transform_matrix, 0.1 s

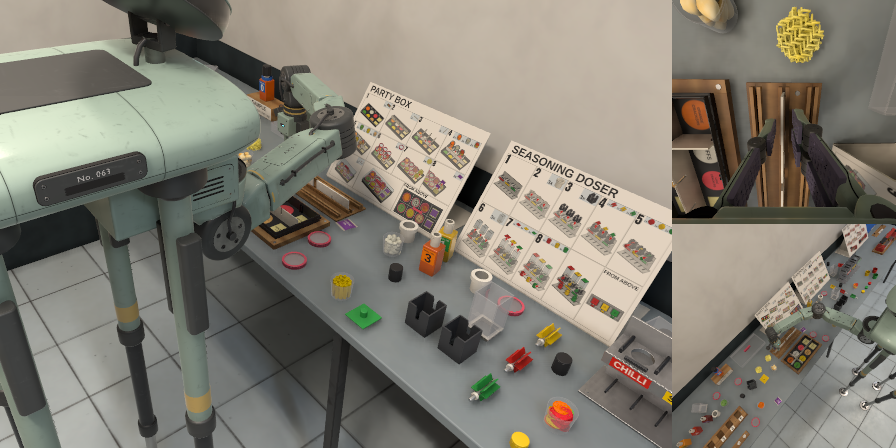R 729 400 56, 0 0 -100, 100 0 0, 20. Base. Camera -188 -750 819, 58 60 -55, 75 -66 7
matrix: 0.001 1.000 0.002 0.729 1.000 -0.001 0.002 0.400 0.002 0.002 -1.000 0.056; gripper: 0.020
base: 0.000 0.000 0.000

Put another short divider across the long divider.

matrix: 0.000 1.000 0.004 0.729 1.000 0.000 0.003 0.400 0.003 0.004 -1.000 0.046
